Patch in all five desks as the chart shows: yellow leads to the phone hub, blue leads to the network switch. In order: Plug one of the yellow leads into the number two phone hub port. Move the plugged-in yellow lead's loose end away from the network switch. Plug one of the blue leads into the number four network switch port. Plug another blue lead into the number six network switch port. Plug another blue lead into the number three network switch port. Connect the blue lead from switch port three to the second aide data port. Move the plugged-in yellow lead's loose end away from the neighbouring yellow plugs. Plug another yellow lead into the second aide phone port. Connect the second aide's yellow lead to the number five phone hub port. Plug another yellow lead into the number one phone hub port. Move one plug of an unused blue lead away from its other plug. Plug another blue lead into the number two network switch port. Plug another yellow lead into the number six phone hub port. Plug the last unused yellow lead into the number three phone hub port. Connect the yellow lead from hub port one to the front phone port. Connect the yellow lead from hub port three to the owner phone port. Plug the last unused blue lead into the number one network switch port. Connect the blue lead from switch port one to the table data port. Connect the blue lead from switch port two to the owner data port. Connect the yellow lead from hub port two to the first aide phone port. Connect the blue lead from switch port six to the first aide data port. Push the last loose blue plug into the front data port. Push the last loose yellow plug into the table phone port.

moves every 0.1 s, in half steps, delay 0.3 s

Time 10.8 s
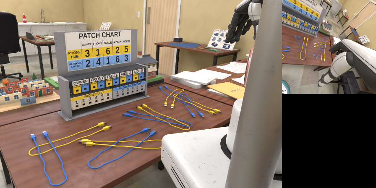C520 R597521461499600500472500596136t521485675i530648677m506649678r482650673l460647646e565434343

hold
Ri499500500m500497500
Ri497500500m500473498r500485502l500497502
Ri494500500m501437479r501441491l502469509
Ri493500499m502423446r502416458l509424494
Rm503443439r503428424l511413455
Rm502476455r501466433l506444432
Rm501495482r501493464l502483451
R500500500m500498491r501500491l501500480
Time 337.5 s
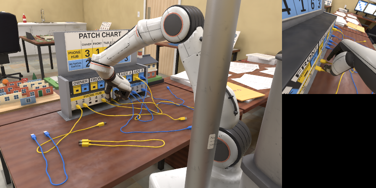C520 R467607518475593528577501564010t521544676i522588678m509562605r486556592l470555584e531506414

Rt500504500i501494500
Rt500504500i501494500
Rt500504500i501493500
Rt500504500
Rt500499500i500497499
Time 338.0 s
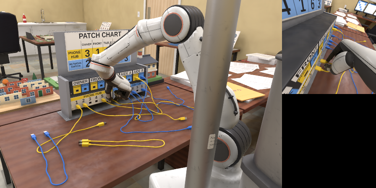C520 R467607518475593528577501564000t521550676i523580679m509562605r486557594l470555584e531506414

Rt501511496i502486494m500500498r500501498l500500499
Rt502525491i504474489m500499495r500500496l501500496
Rt503533488i506468486r500500496
Rt503532488i504466485m500500495r500500496l501501496
R489492501t504533486i499464482m500500495r500500496l501501496
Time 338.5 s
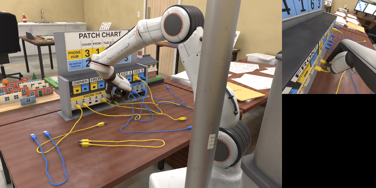C520 R467607518475593528577501564000t522551676i524574679m509562604r486557593l470555584e531506414

R490496498t507536484i506461479r500500496
R492496500t508538483i508459478m500500496r500501496l501501497
R491494504m500500496r500501496l500501497
R488494505m500500496r499501496l500501497
R486494507t509538482m500500496r499501496l500501497
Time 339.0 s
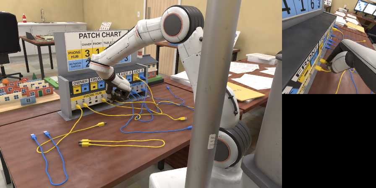C520 R467607517476593528577501563000t518557675i524571678m509561597r486557586l470556578e531506414

R485492511m500501497l500501498
R483492512r500502498l500501498
R480492514m500502498l500501499
R480490516
R478490515r499502499
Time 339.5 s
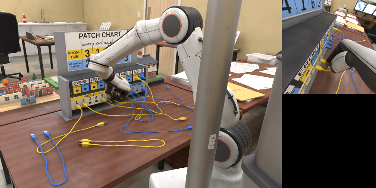C520 R466608518476593528578501563000t517557675i524572678m509562591r486558581l469558573e530507415

R478488515
R478488515
hold
hold
R490488506t509533485i507464481m500500501r500500501l500500501
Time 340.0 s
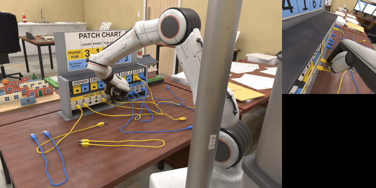C520 R466608518477593527578501563000t517558675i524572678m509564589r486560580l469559572e529508416

R500488498t507511495i503487493m500499507r500499502l502497503
R500488498t505486501i498517501m500498512r500497509l501499506
R498484500t505478502i498521500m500501511r500497512l501498507
R493470502t505475503i497527500l500499505
R494464499t501485501m500500503r500500506l500499502
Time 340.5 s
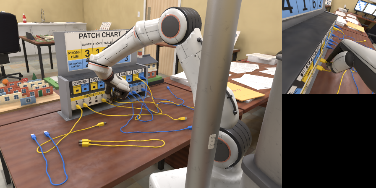C520 R466608518476593528577501563000t518557674i524574677m509562596r486559583l470557575e530507415

R509458480500492500500t501488501i499506500m500499502l500500502
R525452457499484498500t502491501l501500502
R527460426497476497500t500499500i500497500m500499502l501500502
R510472403497468497500t500503500i500498500l501500502
R491484395497464495500l500500502
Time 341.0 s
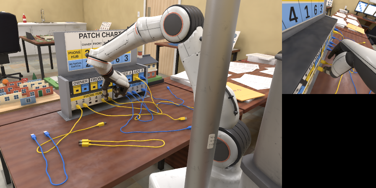C520 R466600516475593527575501567027t522533676i521600678m509563603r486557593l469556581e536503410

R477490395496460493500t500503500
R472498398494456492500l501499501
R471502402494456492500l501499501
R471504402496456493500
R469508402496456493500
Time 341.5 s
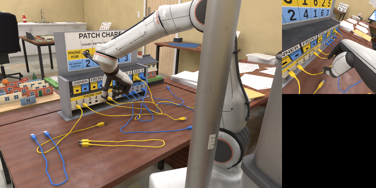C520 R464594486472595515545499589023t522535677i522598678m509562605r486557594l469556584e551496394

R467516399496456493500
R466522397498456493500
R466528395498460493500
R469536402497466495500
R479546429497476497500
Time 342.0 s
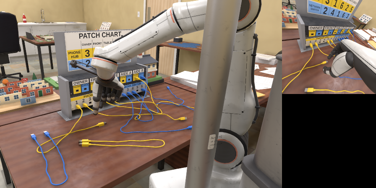C520 R455598458477597503506499600023t522536677i522598678m509562605r486557594l470555585e560495388

R488550458497484497500
R496544483
R499532496498498501500
R502516499
hold
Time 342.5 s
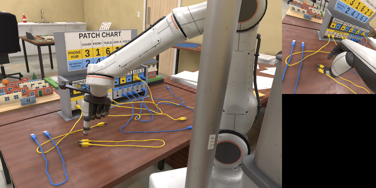C520 R450609442481598498486499599023t522536677i522598678m509562605r486557594l470555585e557495388

hold
hold
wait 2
R492498500t500504500i500495500
R481500501
R471500501500502500500t499500500i500499500
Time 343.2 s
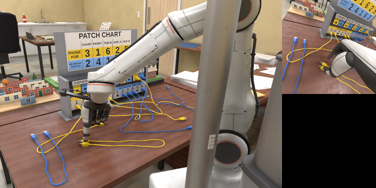C520 R450612441480598497486500599023t522536677i522598678m509562605r486557594l470555585e556495388

R465500500t500501500i500499500r500500499l500500499
R466502498500502500500t499501500i499499500r500499500l501500500
R471508499t500501500i500498500r500500499l500500499
R484512500t500501500m500500499r500500499
R496512501t500501500i500499500m500500501r500501500l500500501
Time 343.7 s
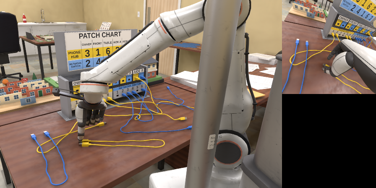C520 R442613441481598497487500599018t522538677i522594678m509562605r486557594l470555584e548496390

R502506500i500499500m499500500r500500499l501500500
Rm500500501r500500501l501500501
hold
hold
hold
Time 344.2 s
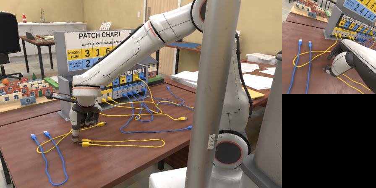C520 R439615441480598498487500599016t522540677i522593678m509562605r486557593l470555584e545497391

R502502500
R502506500
R502510500
R502510500
R502508500
R502508499
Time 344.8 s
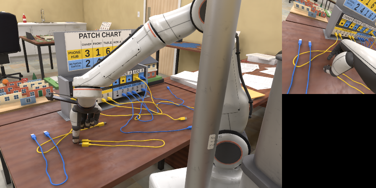C520 R439616442480598498487500599016t522540677i522593678m509562605r486557594l470555585e544497391

R502508499
R502508500
R502508500
R502498500i499500500
hold
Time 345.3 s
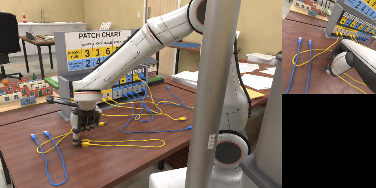C520 R439619442480598498487500599016t521540677i522593678m509562605r486557594l470555585e543497391

hold
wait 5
R508496500
R514496501
R518498502
R520500501
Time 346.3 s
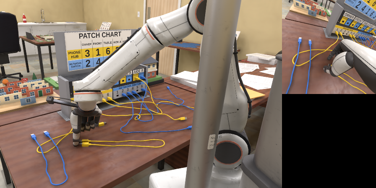C520 R440619442480598498487500599016t522540677i521593678m509562605r486557594l470555585e543497391

R520498501
R518498500
R518498500
R518500500
R518498500
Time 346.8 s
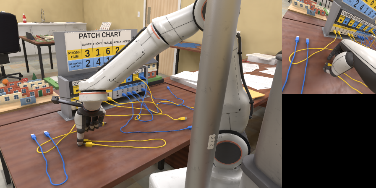C520 R444619442480598498487500599016t522540677i521593678m509562605r486557594l470555585e547496390

R519498499
R519498497
R516498496
R507498496
R499494496
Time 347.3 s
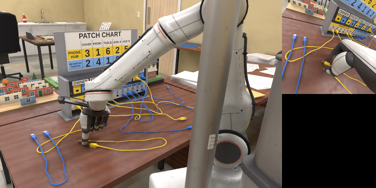C520 R449619442480598498487500599016t522540677i521593678m509562605r486557594l470555585e551496389

R497494497
hold
hold
hold
R502500500
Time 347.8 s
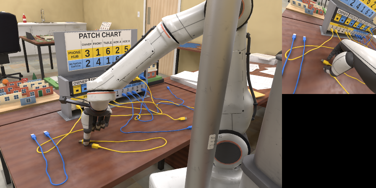C520 R450618441480598498487500599016t522540677i521593678m509562605r486557594l470555585e552495389

R502502500
R502504500i501500500m499500500
R501506502
R501506502
R501506502
R502498500i499500500
Rt500501500
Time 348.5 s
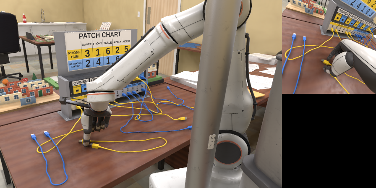C520 R450619441480598498487500599016t521540677i522593678m509562605r486557594l470555585e551496389

hold
hold
hold
Ri501500500m499500500
R500500502500502500500t500505500i501494500
R499500506
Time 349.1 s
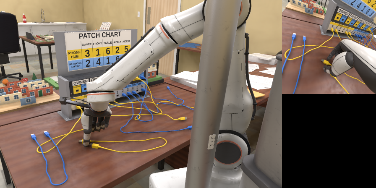C520 R450619441480598498487500599016t521540677i522593678m508562605r486557594l470555585e551496389

R498502508500502500500m501500500
R499504506t500504500i499494500
R501506502t500505500i499494500
Ri500494500
R502508500502502500500t501507500i501493500
R501510502502506500500t501508499i501494500
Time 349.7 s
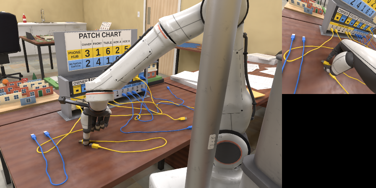C520 R449619442480598497488500599009t521544677i523585679m509562605r486557594l470555585e550496390

R501512502502506500500t501508499i501493500
R501516502502504500500t501506499i500497499
Rt502511497i501492497m500500498r500500498l500500499
Rt503516496i502487495m500499495r500500496l500500496
Rt503519494i502487494r500500496l501500496
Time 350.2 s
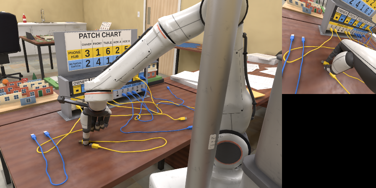C520 R449619442480598498491500600003t520545678i523578680m509562605r486557594l470555585e549496390

R504516501m500500495r500500496l501501496
Rm500500495r500500496l501501496
R503510503t504528491i504478490r500500496
R503500503t506541485i507466483m500500496r500501496l500501497
R503486503t506543483i507463481m500500496r500501496l500501497
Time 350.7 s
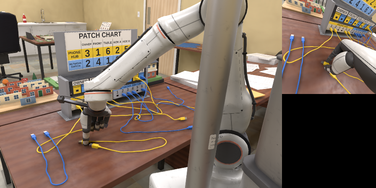C520 R449619442480598497492501600002t520546677i523576678m509561599r486557589l470556580e549496390

R501472502m500500496r500501496l500501497
R500470500t506535487i506468485m500500496r499501496l500501497
Rt506527491i504475489m500501496r499501496l500501497
R502496500t506520494i503482493m500501496l500501497
R502498500i503482493m500502497r500502498l500501498
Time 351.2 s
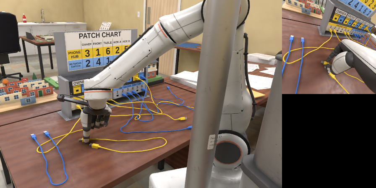C520 R449615442480598499492500600000t518548677i524576678m509561592r486558582l470558574e552496389

Rm500502498l500501499
hold
Rt505520494i502481492m500501500r499502500
R501490502
R504474507
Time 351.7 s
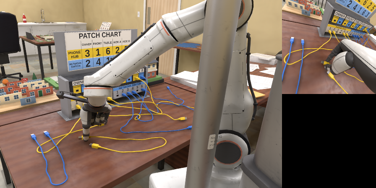C520 R449614442480598499492500600001t519548677i524577679m509564588r486560579l469559572e552495389

R507458522500508500500
R513450540500520500500
R516450553500532500500t505521494i503478492m500500501l501500501
R519452558500544500500
R518460560500548500500t506525492i505475490
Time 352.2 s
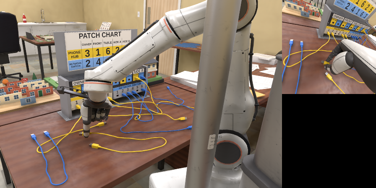C520 R450607447480598500499500600002t519548677i523578678m509564588r485561579l468559572e555495389

R517468558500548498500t506530490i506471487
R516474560500550498500t506533487i505468484
R518480562500550498500t507536485i503464481
R520490567500550498500t508540483i508461479
R521498573502550499500i507461480
